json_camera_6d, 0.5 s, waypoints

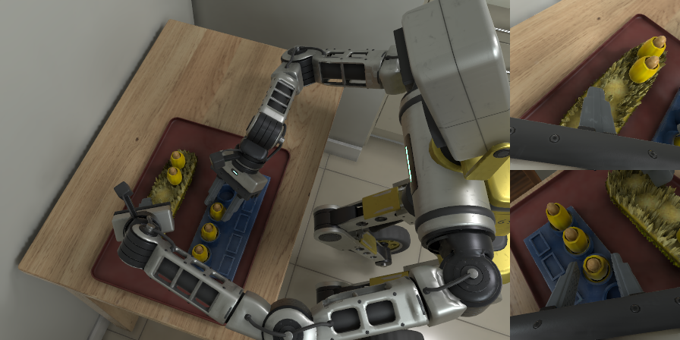R -80 82 997, -47 77 43, -71 -62 33, 44. L -234 74 988, -17 -28 95, 98 -18 12, 0. Base. Camera 1725, 2 -48 -88
{"right": {"position": [-0.080, 0.082, 0.997], "rotation": [-0.524, 0.148, -0.839, -0.708, -0.623, 0.332], "gripper": 0.044}, "left": {"position": [-0.234, 0.074, 0.988], "rotation": [-0.134, -0.943, -0.303, 0.977, -0.177, 0.119], "gripper": 0.000}, "base": [0.000, 0.000, 0.000]}

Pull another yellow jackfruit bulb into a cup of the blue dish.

{"right": {"position": [-0.090, 0.047, 0.950], "rotation": [-0.524, 0.148, -0.839, -0.708, -0.623, 0.333], "gripper": 0.044}, "left": {"position": [-0.232, 0.067, 0.978], "rotation": [-0.134, -0.944, -0.301, 0.977, -0.177, 0.118], "gripper": 0.000}, "base": [0.000, 0.000, 0.000]}
